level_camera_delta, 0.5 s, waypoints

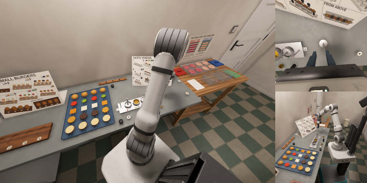R 239 548 601, -1 100 0, 94 1 34, 32. Base. Head -43 47. Camera 690, 0 73 68, 100 0 0

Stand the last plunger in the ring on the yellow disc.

R510514506500500499500 B500500500
